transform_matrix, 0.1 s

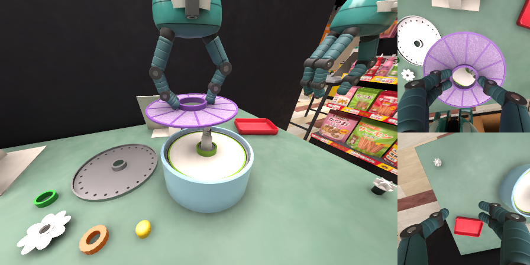R 419 -331 195, 0 0 -100, 0 100 0, 55, tips 0 -36 146, 12 35 147, -12 35 147. L 426 -47 189, 1 -1 -100, 0 -100 1, 46, tips 0 34 145, 12 -29 146, -12 -29 146. Base. Head -11 30. Camera 195 -17 251, 85 -16 -50, -19 -98 0
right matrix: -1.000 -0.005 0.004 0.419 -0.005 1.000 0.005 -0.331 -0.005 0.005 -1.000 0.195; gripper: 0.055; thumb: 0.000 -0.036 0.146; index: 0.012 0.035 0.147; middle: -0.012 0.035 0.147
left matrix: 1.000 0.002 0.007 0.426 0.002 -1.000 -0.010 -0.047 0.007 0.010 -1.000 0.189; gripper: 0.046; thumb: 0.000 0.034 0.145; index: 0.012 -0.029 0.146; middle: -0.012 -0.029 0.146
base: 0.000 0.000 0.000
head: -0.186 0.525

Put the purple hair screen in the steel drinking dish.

right matrix: -1.000 -0.005 0.004 0.419 -0.005 1.000 0.004 -0.330 -0.004 0.004 -1.000 0.195; thumb: 0.000 -0.037 0.146; index: 0.012 0.036 0.147
left matrix: 1.000 0.002 0.003 0.441 0.002 -1.000 -0.008 0.000 0.003 0.008 -1.000 0.185; gripper: 0.032; thumb: 0.000 0.024 0.143; index: 0.012 -0.021 0.144; middle: -0.012 -0.022 0.144
head: -0.184 0.524
